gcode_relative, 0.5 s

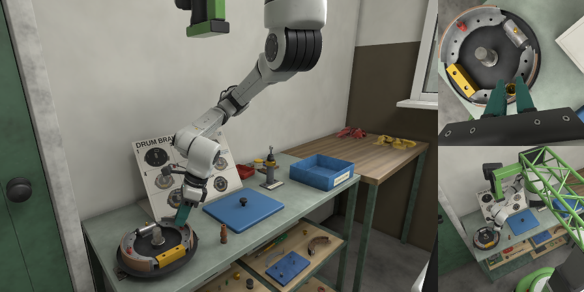R 522 246 883, 19 34 -92, 87 -49 0, 20. Base. Camera -78 554 1313, 76 -59 -29, -62 -78 -3

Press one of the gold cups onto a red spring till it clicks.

G91 G1 X0.4 Y0.0 Z1.1 A0.0 B0.0 C0.0 S0.3
